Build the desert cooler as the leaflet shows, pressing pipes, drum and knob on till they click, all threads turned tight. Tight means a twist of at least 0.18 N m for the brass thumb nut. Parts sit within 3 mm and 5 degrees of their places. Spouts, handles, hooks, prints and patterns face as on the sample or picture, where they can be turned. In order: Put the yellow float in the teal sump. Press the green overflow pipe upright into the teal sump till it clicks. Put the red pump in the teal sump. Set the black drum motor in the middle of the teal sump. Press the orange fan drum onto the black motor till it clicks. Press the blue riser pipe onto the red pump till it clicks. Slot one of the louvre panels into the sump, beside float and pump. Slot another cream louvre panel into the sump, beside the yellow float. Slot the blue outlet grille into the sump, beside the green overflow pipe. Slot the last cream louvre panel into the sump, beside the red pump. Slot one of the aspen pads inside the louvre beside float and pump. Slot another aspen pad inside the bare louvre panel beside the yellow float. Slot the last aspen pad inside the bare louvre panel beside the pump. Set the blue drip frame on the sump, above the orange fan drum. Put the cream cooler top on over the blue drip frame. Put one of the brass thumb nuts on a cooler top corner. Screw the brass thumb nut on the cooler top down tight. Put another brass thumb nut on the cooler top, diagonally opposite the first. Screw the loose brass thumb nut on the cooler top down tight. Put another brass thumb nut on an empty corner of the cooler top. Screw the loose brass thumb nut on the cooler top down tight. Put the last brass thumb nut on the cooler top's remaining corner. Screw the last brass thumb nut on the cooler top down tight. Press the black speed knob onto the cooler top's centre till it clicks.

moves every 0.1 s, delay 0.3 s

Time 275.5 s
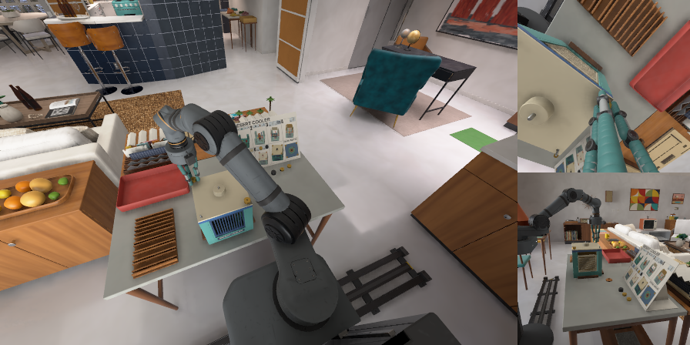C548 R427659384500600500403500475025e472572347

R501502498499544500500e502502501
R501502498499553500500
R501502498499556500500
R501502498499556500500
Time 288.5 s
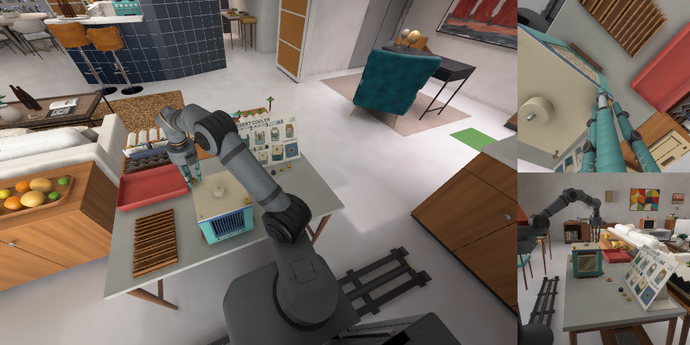C548 R427660383500600500404500473036e472572348

R500500500500523500500e502502500
R500500500500544500500
R501500500500553499500
R501500499499555499500
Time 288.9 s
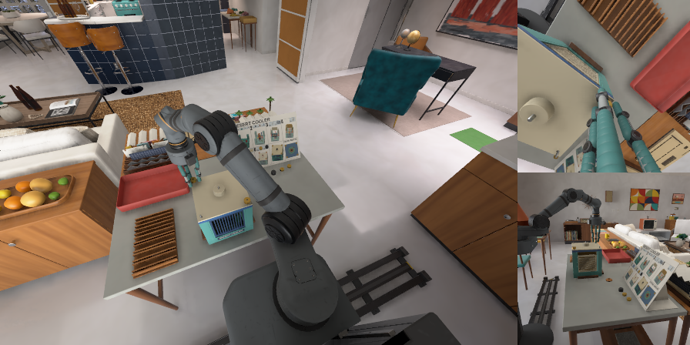C548 R427660383500600500401500488032e472572348

R501500499499556500500
R501500499500555500500
R501500499499555499500
R501500499499555499500
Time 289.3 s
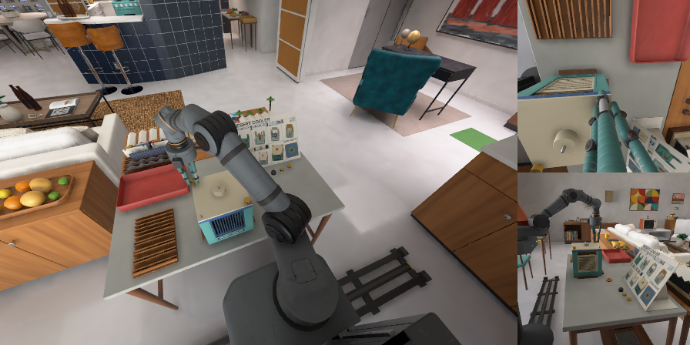C548 R427660384500600500423500564025e472572348

R501499499499555500500e502501501
R501499499499555500500
R501499499499555499500
R501499499499556499500
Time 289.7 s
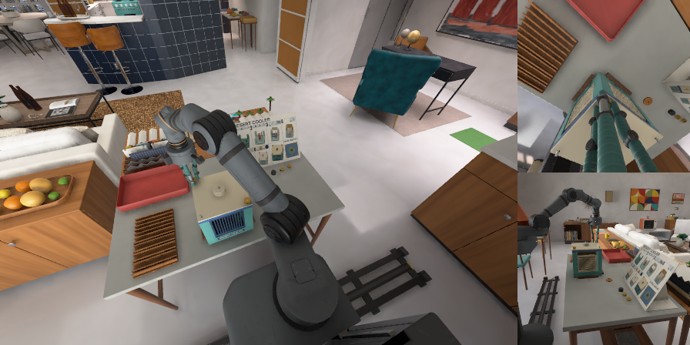C548 R427660384500600500496500600025e472572347

R501499498499556500500
R501499498499555500500
R501499498499555500500
R501499498499555500500
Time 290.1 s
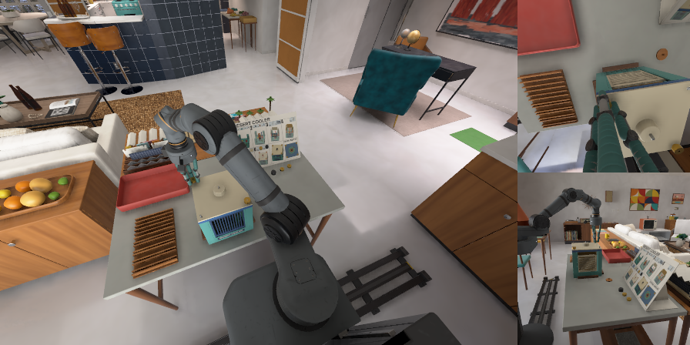C548 R427660384500600500572500570025e472571347

R501499498499555500500
R500499499499555500500e500502502
R500499499499556500500
R500499499499555500500
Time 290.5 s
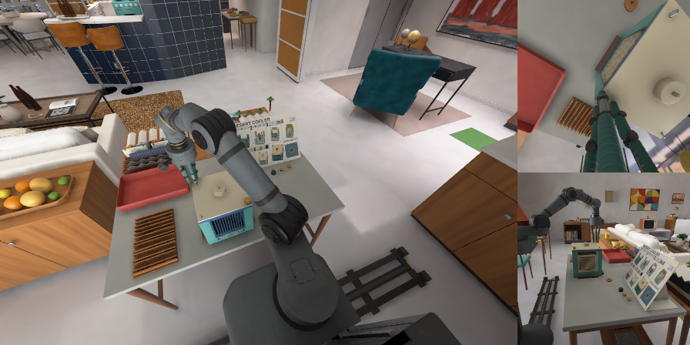C548 R427660384500600501600500494025e471570346

R500499499499555500500
R500499499499556500500
R500499499499555500500
R500499499499555500500
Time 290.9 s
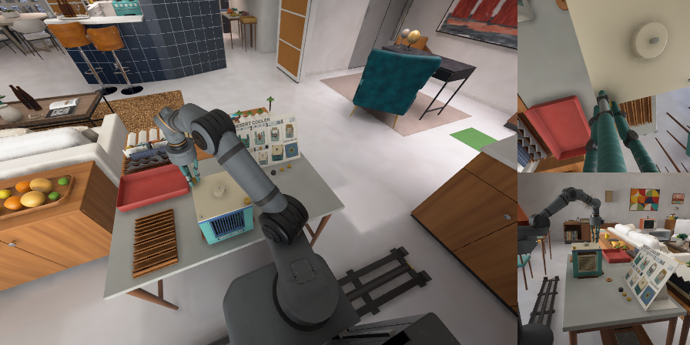C548 R427660384500600501562500421025e471570347

R500499499499555501500
R500499500499556501500
R500499500499556500500
R500499500499551500500
